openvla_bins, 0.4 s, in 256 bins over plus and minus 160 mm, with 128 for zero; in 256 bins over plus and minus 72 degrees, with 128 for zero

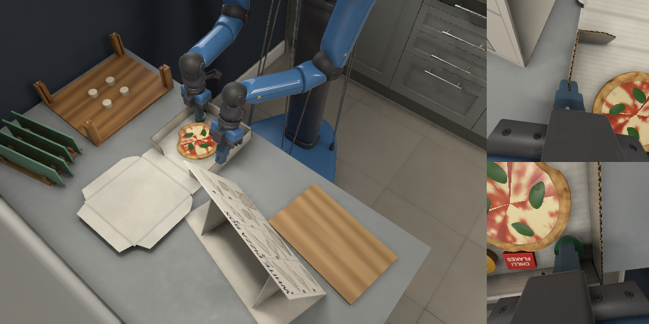R -152 -166 1416, 1 56 83, -78 -52 36, 0. L -70 -11 1292, -20 80 56, -77 -48 41, 2. Base. Camera 1109, -1 -56 -83

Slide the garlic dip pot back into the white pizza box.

123 129 127 128 128 128 0 128 128 128 128 128 128 1 128 128 128
